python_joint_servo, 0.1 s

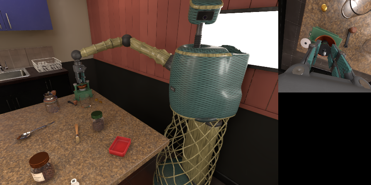R joints 123 53 43 77 114 77 -106, 827 -555 171, 0 0 -100, 88 47 0, 33. Torso joints 807. Base. Camera 730 838 637, -29 -86 -41, -95 32 0
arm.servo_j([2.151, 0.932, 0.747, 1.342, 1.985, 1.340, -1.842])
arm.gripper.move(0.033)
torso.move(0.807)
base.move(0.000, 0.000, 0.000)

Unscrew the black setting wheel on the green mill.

arm.servo_j([2.126, 0.952, 0.799, 1.345, 1.956, 1.357, -2.297])
arm.gripper.move(0.000)
